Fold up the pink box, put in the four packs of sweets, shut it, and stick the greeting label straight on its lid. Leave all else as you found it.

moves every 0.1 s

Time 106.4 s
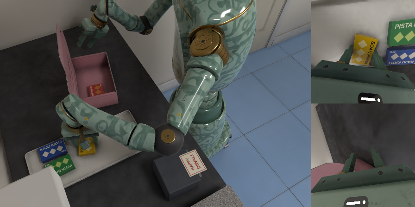C554 R424704480441580484563557553046e491713525 L442718364501600500401500484055e511669342

L502476504500500502500
L505456510501499504500
L511452522503499510500
L516458533504499514500
L519470542504498512500
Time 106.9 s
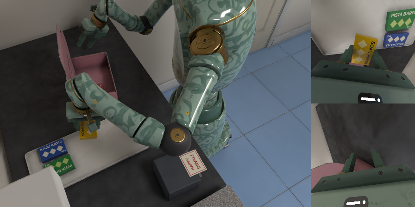C554 R424704480441579484563557553046e491713525 L446699373486599503403487482055e516661338

L520481548504498507500
L515491552503497503500
L508498555502496500500
L496501555502496499500
L486502554501497499500
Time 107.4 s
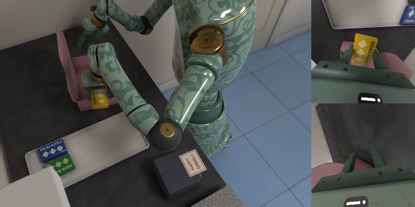C554 R424704480441580485563557553046e491713525 L451694401479598505405481475055e506660343

L482505553500498495500e450504538
L483507549499499492500e454502542
L489505530499500495500
L497501510
hold
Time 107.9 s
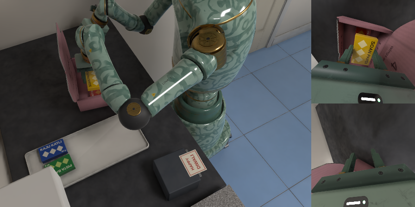C554 R424704480441580484563557553046e491712525 L444697421486599503404488474055e488661359

hold
hold
hold
hold
L501512500498500493500
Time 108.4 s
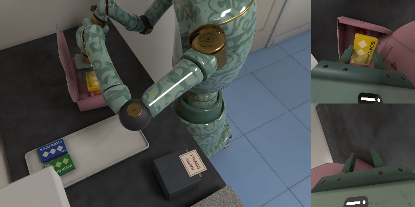C554 R424704480441580484563557553046e491712525 L444697420486599504404488474055e488661358

L500525500497500488500
L499530500497500491500
L501528500498500495500
L502520500
L501512500
